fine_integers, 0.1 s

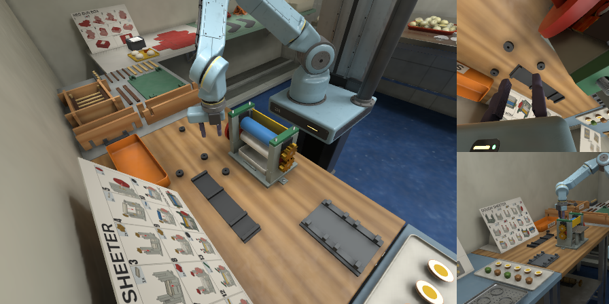R 552 21 138, -1 0 -100, -82 58 1, 37. Base. Camera 816 449 539, -41 -58 -70, -78 62 -6
55211,2084,13779,14413,-27834,-36,3730,0,0,0

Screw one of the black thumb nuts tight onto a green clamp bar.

56602,-920,10179,17242,-26173,-24,3730,1,18,-1
